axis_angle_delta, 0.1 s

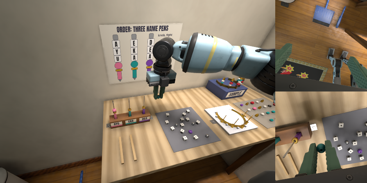R 571 -241 151, -1 0 -100, -8 -100 0, 17. L 489 381 245, 0 0 -100, 0 -100 0, 110. Base. Head -18 36. Camera 222 -27 466, 77 -25 -59, -31 -95 0

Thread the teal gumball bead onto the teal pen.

right position: 0.5 4.4 3.3; rotation: 0.94 -0.33 0.02 0.1; gripper: 0.0
left position: 0.0 0.0 0.0
